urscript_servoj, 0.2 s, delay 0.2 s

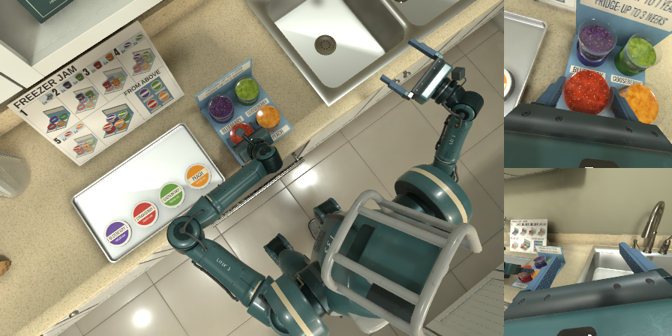R joints -7 27 57 139 -100 70 -25, 377 -396 294, 97 25 -7, 26 -95 16, 110. L joints 80 22 -98 107 -145 81 94, 517 30 63, 67 0 -74, 0 -100 0, 79. Torso joints 447. Base. Camera 258 185 1239, 13 -10 -99, -60 -80 0
servoj([-0.1171, 0.4767, 0.9987, 2.4218, -1.7471, 1.2150, -0.4417]) # right
rq_move(0) # right
servoj([1.3968, 0.3765, -1.7158, 1.8620, -2.5345, 1.4185, 1.6330]) # left
rq_move(71) # left
set_torso([0.447])
set_base([0.000, 0.000, 0.0000])

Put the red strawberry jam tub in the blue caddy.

servoj([-0.1180, 0.4747, 0.9981, 2.4216, -1.7471, 1.2142, -0.4442]) # right
servoj([1.3867, 0.3723, -1.7442, 1.8503, -2.5570, 1.3960, 1.6539]) # left
rq_move(92) # left
set_base([0.000, 0.000, -0.0001])
